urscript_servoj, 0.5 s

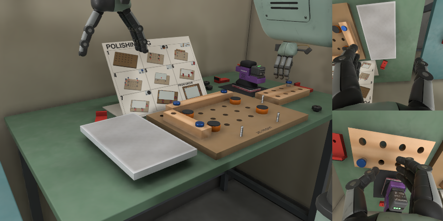R joints 93 56 -120 67 -65 13 -8, 556 -513 103, -1 1 -100, -38 93 1, 40, tips 0 -29 145, 23 28 147, 0 28 147, -23 28 147. L joints 138 67 -128 134 -84 18 62, 379 331 301, -1 0 -100, 0 100 0, 126, tips 0 76 145, 23 -74 147, 0 -74 147, -23 -74 147. Torso joints 870. Base. Camera -309 541 405, 83 -43 -36, -46 -89 0
servoj([1.6253, 0.9696, -2.0866, 1.1700, -1.1430, 0.2197, -0.1471]) # right
rq_move(175) # right
set_thumb([0.000, -0.029, 0.145]) # right
set_index([0.023, 0.028, 0.147]) # right
set_middle([0.000, 0.028, 0.147]) # right
set_ring([-0.023, 0.028, 0.147]) # right
servoj([2.4145, 1.1694, -2.2381, 2.3364, -1.4600, 0.3061, 1.0816]) # left
rq_move(0) # left
set_thumb([0.000, 0.076, 0.145]) # left
set_index([0.023, -0.074, 0.147]) # left
set_middle([0.000, -0.074, 0.147]) # left
set_ring([-0.023, -0.074, 0.147]) # left
set_torso([0.870])
set_base([0.000, 0.000, 0.0000])

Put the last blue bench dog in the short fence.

servoj([1.5320, 0.8085, -2.1329, 0.6647, -1.1554, 0.4384, -0.2170]) # right
rq_move(174) # right
set_ring([-0.023, 0.028, 0.146]) # right
servoj([2.4154, 1.1705, -2.2379, 2.3379, -1.4609, 0.3062, 1.0822]) # left
set_base([0.000, 0.000, 0.0002])
